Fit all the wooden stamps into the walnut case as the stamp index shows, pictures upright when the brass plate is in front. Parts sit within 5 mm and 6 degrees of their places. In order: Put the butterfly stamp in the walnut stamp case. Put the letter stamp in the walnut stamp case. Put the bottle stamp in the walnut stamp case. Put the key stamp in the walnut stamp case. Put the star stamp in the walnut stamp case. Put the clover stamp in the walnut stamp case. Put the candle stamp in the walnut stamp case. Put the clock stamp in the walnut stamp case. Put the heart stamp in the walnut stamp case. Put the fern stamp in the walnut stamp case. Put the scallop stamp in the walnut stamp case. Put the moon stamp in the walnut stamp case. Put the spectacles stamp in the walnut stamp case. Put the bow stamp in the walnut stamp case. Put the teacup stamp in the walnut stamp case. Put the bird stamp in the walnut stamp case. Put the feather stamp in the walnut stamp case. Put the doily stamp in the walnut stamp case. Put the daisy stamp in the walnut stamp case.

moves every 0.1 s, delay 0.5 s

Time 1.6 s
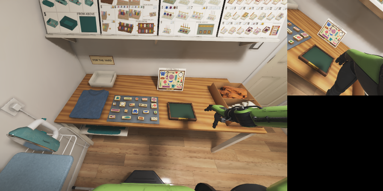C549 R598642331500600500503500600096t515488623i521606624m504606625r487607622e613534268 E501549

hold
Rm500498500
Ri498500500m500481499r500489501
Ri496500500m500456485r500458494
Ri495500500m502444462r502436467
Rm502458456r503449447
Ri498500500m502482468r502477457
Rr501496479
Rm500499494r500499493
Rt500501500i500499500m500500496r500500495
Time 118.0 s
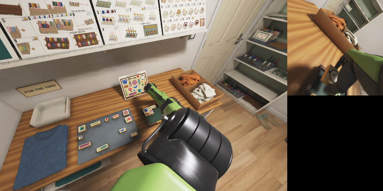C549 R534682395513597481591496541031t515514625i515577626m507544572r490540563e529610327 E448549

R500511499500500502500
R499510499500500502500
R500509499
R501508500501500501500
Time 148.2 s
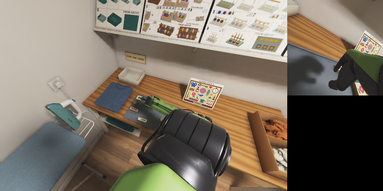C549 R523685383505600503567494574017t515524625i515569626m507544574r490540566e551615310 E448549

B503500532
R501500499 B502500521
R501500499 B501500510
hold
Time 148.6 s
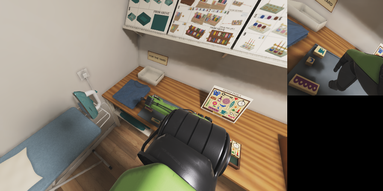C549 R523685383505600503567494574017t515524625i515569626m507544574r490540566e551615310 E448549

R501500500
hold
hold
R502507500
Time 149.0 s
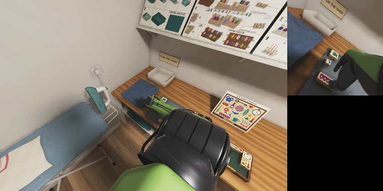C549 R523685383505600503567494574017t515524625i515569626m507544574r490540566e551615310 E448549

R505515500499500501500t500499500i500501500
R504520499498501502500
R502520499498501502500
R501517500499500502500
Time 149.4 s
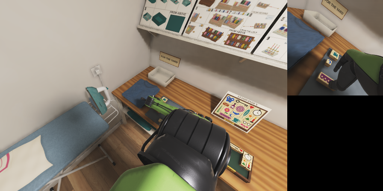C549 R523685384505600504567494574017t515524625i515569626m507544574r490540566e551615310 E448549

R500513500499500502500
R500507500
hold
hold
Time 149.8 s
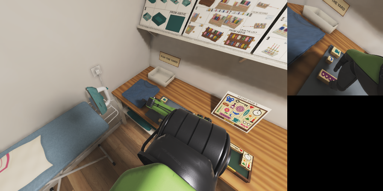C549 R524692383502600501568498573018t514524625i515570626m507544574r490540566e548617309 E448549

hold
Rt500506500i500493500
hold
Rt500507500i500492500
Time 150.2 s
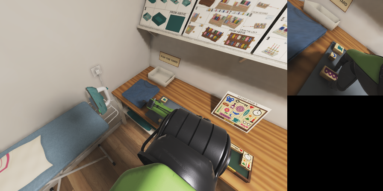C549 R525696383501600500568500573018t514523625i515570626m507544574r490540566e547618309 E448549

Rt500501499i500496499
R500498499t501503499i501495499m500500499r500500499
R500491499501500499500m500500498r500500498
R499482500502499498500
R499474498503498497500i500497499
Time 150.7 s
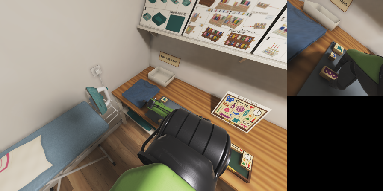C549 R525696383501600500568499573012t514528625i515565626m507544574r490540566e547618309 E448549

R499470493504494497500
R499476485503485498500
R500486477502476499500
R499494473500471500500
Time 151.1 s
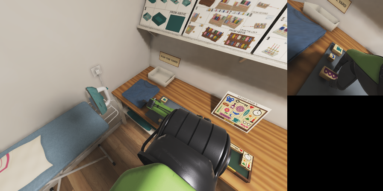C549 R525692383502600502567497574012t515527625i515563626m507544573r490540564e549617309 E448549

R498499473498469500500
R498501474497470499500
R498502475496471499500
R499502478496474500500
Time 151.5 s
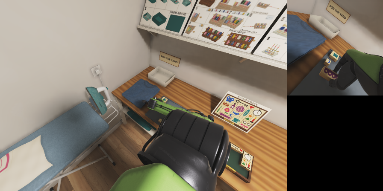C549 R525681376504600507545492589012t515527625i515563626m507544572r490540564e563610306 E448549

R500501480497477501500
R500500483497481501500
R500500487497485501500
R500500492498492501500
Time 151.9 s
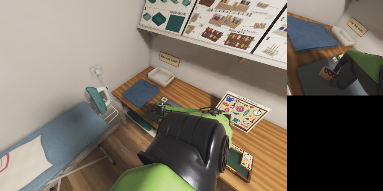C549 R524682365503600504502496600012t515527625i515563626m507544572r490540564e576598305 E448549

hold
hold
hold
B500500498
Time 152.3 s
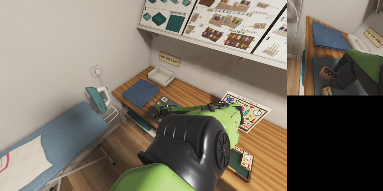C549 R523682359501600501476500597012t515527625i515563626m507544572r490540564e581589307 E448549

B500500492
B500500481
B500500470
R501500500t499504499m500499499r500500499 B500500461
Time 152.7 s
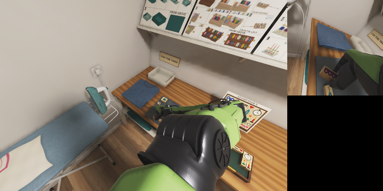C549 R523682359500600500476500597012t515527625i515563626m507544572r490540564e581588307 E448549

B500500453
R501500500 B500500444
B500500437
B500500432
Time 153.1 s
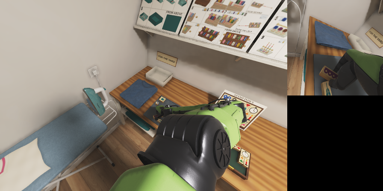C549 R524682359501600500476500597012t515527625i515563626m507544572r490540564e581588307 E448549

B500500427
B500500423
B500500421
R500499499 B500500419
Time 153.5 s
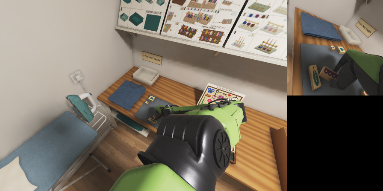C549 R524682359500600500476500597011t514527624i515564626m507543571r490540563e579587309 E448549

B500500419
B500500421
R500500500 B500500424
B500500427
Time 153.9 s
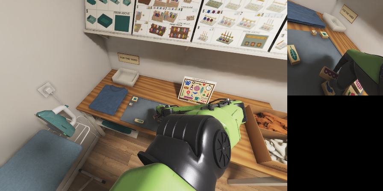C549 R524682359500600500476500597011t514527624i515564626m507543571r490540563e579587310 E448549

B500500433
B500500439
R499499500 B500500446
B500500455
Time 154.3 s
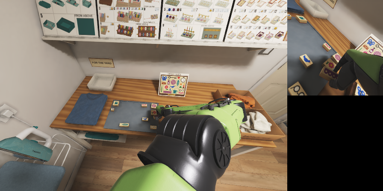C549 R524682359500600500476500597011t514527624i515564626m507543571r490540563e581587308 E448549

B500500464
R499500500 B500500473
Rt501503499 B500500482
R498500500
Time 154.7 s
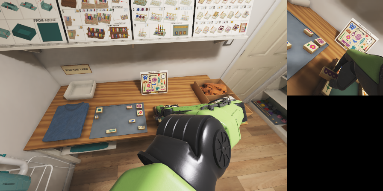C549 R524682359500600500476500597011t514527624i515564626m507543571r490540563e580587309 E448549

hold
hold
hold
hold
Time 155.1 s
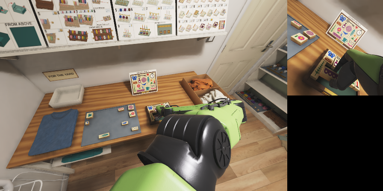C549 R524682359500600500476500597011t514527624i515564626m507543571r490540563e581587308 E448549

hold
R502507500500501501500
R503513500499502502500
R502514500
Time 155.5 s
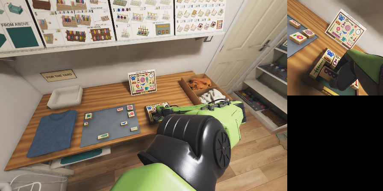C549 R523682359500600500476500597011t515527624i515564626m507543571r490540563e581588307 E448549

R501513501
R499512501
R499510501500500500500
R499509501
R499508500
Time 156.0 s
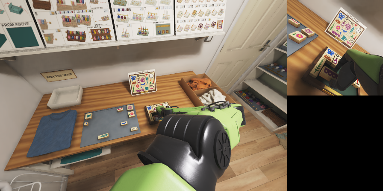C549 R524685359499600500478500598011t515527624i515564626m507543571r490540563e580592304 E448549

R499506499
R499505499
hold
R500501500
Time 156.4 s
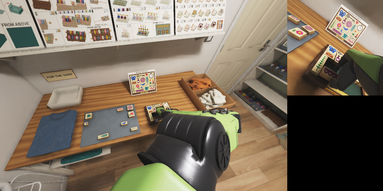C549 R524690359498600500478500598011t515527624i515564626m507543571r490540563e578598300 E448549

hold
hold
Rt500502500i500497499
Rt500501500i500499500
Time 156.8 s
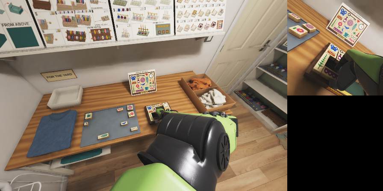C549 R524693359498600500478500598011t515527624i515564626m507543571r490540563e577601298 E448549

Rt500499500i500501500
Rt500497500i500502500
Rt500496500i500503500
Rt500496500i500503500
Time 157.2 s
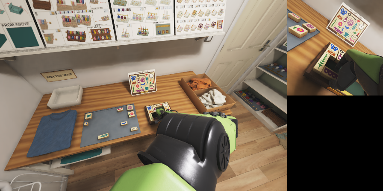C549 R524693359498600500478500598011t515527624i515564626m507543571r490540563e577601298 E448549

hold
Rt500497500
R500498500t500501500i500502499m500500501r500500501
R500491500m500500502r500500502
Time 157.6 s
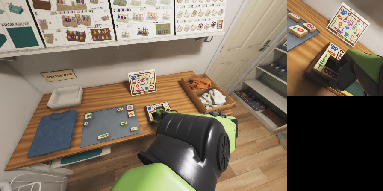C549 R524693359498600500478500598014t515525624i515566626m507543571r490540563e577601298 E448549

R500483501500499500500
R502480503501493497500m499500502r500500502
R504483504502487494500
R505490506503480491500i500499500
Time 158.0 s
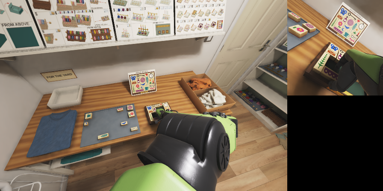C549 R524693359498600500478500598018t514522624i515568626m507543571r490540563e577600298 E448549

R507496508505476489500
R509500508506474488500
R509500508506474488500
R509500507506476489500
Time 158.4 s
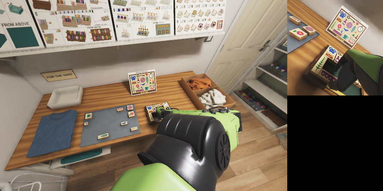C549 R525686360503600502468499595017t515524624i515570625m506543574r490540566e581591305 E448549

R507500506505480491500
R506501505504484493500
R505500504503487495500
R503500502502492497500
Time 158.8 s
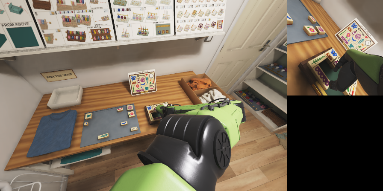C549 R529685364517598513435501576017t515524624i515569625m506543574r490540566e581587309 E448549

hold
hold
hold
B501500502
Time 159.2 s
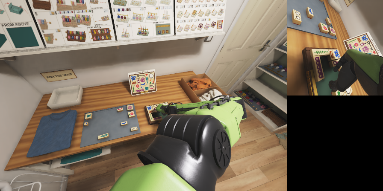C549 R532685367523594525418505557017t515524624i515569625m506543574r490540566e581585310 E448549

B503500509
B506500520
R498500501 B510500532
B514501542
B517501551
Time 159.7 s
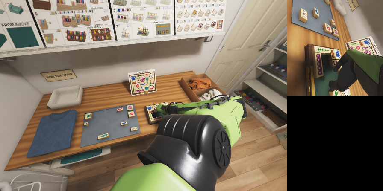C549 R533685367523594526417505555017t515524624i515569625m506543574r490540566e581585311 E448549

R498499500 B519501558
B521501565
B523502571
B525502575
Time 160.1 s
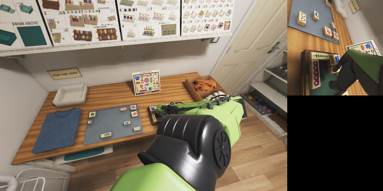C549 R532685367523594526417505555017t515524624i515569625m506543574r490540566e578585313 E448549

B526502577
B526502579
B526502580
B525502577
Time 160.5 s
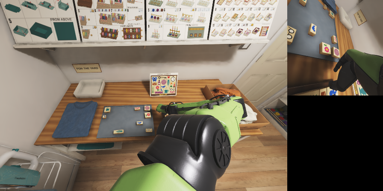C549 R532685367523594526417505555017t515524624i515569625m506543574r490540566e577585314 E448549

B524502574
B523502570
B521502564
B519501556
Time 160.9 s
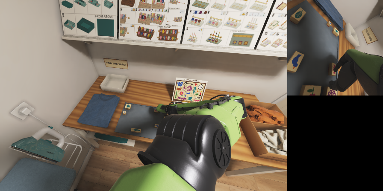C549 R532685367523594526417505555017t515524624i515569625m506543574r490540566e581584310 E448549

B516501548
B513501540
B510501531
R501500500 B507501520
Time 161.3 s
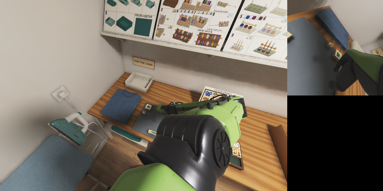C549 R532685367523594526417505555017t515524624i515569625m506543574r490540566e578584313 E448549

B503500509
R502500499
R502500499
hold
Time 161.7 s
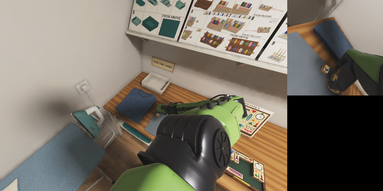C549 R532685367524594526417505555017t515524624i515569625m506543574r490540566e581584310 E448549

hold
hold
hold
hold
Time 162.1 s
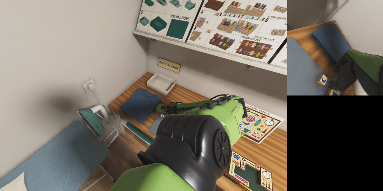C549 R533685367524594526417506555017t515524624i515569625m506543574r490540566e581584310 E448549

R503507499501500501500t501499500i500501500
R504515499
R504519499502501501500t500499500
R502520499503501501500
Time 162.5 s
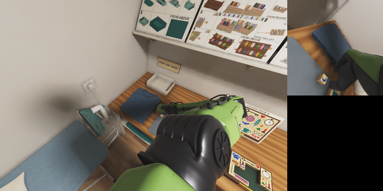C549 R533685367523594526417505555017t515524624i515569625m506543574r490540566e581584310 E448549

R501518499502500501500
R500514500502500501500
R499507500
R499502500
